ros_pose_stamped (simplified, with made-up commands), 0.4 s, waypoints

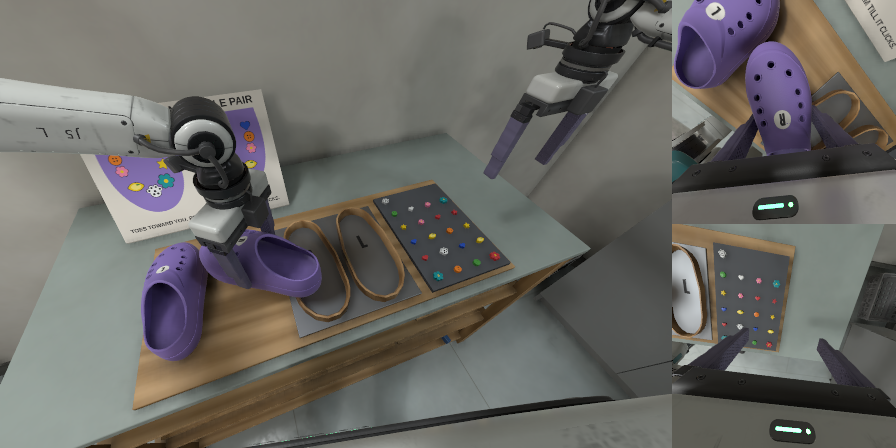R 526 -434 1028, 0 0 -100, 23 -97 0, 128. L 424 108 930, 0 0 -100, 91 -41 0, 93. Base. Head -7 49. Camera 147 -9 1333, 65 -8 -76, -12 -99 0
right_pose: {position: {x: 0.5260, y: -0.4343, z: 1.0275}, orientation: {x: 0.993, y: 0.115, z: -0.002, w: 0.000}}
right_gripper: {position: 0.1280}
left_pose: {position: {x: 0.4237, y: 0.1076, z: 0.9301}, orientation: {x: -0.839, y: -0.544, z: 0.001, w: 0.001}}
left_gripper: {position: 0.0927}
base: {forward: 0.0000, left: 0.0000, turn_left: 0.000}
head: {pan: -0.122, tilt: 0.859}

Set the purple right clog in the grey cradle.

right_pose: {position: {x: 0.5249, y: -0.4346, z: 1.0277}, orientation: {x: 0.993, y: 0.115, z: -0.002, w: 0.000}}
left_pose: {position: {x: 0.4256, y: 0.0822, z: 0.9401}, orientation: {x: -0.636, y: -0.772, z: 0.003, w: -0.001}}
left_gripper: {position: 0.0827}
head: {pan: -0.123, tilt: 0.859}
